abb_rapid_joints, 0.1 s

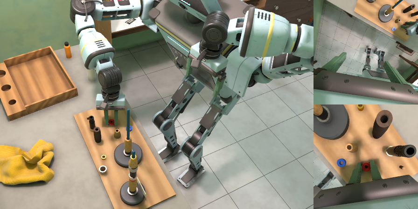R joints 129 25 -114 109 -98 56 -145, 489 -50 32, 17 20 -97, 78 -63 0, 25. L joints 24 137 48 127 -32 85 -123, 299 210 356, 0 0 -100, 0 -100 0, 110. Torso joints 360. Base. Camera 920 620 1061, -47 -46 -75, -75 66 7
T_ROB_R: MoveAbsJ [129.0,25.4,-114.0,108.9,-98.4,55.7,-144.8], vmax, fine, tool0;
T_ROB_R: g_MoveTo 24.9;
T_ROB_L: MoveAbsJ [24.5,137.3,47.5,126.5,-32.3,84.7,-122.6], vmax, fine, tool0;
T_ROB_L: g_MoveTo 110.0;
Set_torso [359.8];
Set_base [0.0,0.0,0.0];

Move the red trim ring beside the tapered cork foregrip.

T_ROB_R: MoveAbsJ [128.2,25.2,-114.4,108.5,-99.4,55.3,-144.6], vmax, fine, tool0;
T_ROB_R: g_MoveTo 43.9;
Set_base [-0.1,-0.1,0.0];
